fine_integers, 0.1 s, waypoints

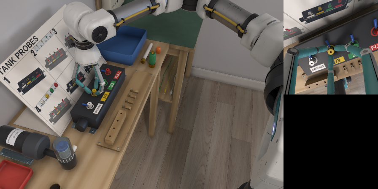R 635 -94 81, 0 0 -100, -71 -70 0, 19, tips 0 -16 200, 14 8 200, -14 8 200. Base. Camera 204 397 741, 29 -61 -73, -90 -44 1
63503,-9398,8054,28982,-12083,-16,1943,0,-1586,19972,1422,826,19982,-1394,791,19982,0,0,0

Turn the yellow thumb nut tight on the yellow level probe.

63482,-9404,8069,29552,-10621,-39,1934,0,-1592,19969,1434,826,19977,-1350,841,19974,1,49,0
